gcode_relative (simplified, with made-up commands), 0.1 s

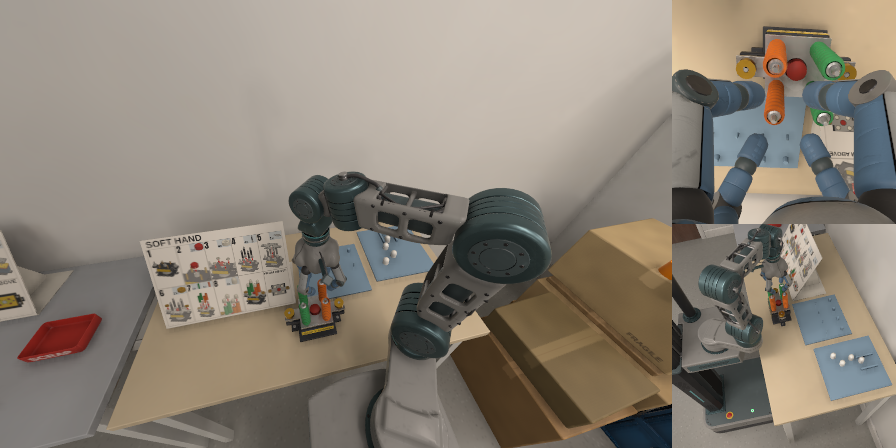R 370 133 243, 1 1 -100, 63 77 1, 50, tips 0 -35 157, 34 0 157, 0 35 157, -35 0 157. Base. Camera 22 148 748, 74 -13 -67, -17 -99 0

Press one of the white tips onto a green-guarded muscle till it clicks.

G91 G1 X11.8 Y-17.4 Z-8.2 A0.0 B0.1 C1.2 S50.6
